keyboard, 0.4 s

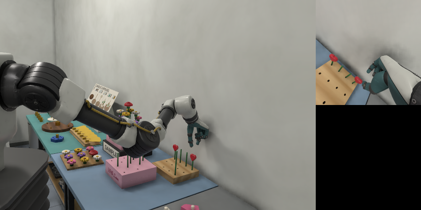R 190 426 1137, 0 100 0, 72 0 69, 15, tips 15 26 124, 15 69 125, 6 43 74, -10 40 66, -22 39 59. Base. Camera 587, 1 22 98, 100 -5 0

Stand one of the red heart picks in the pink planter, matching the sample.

> d1 f3 s1 e1 x1
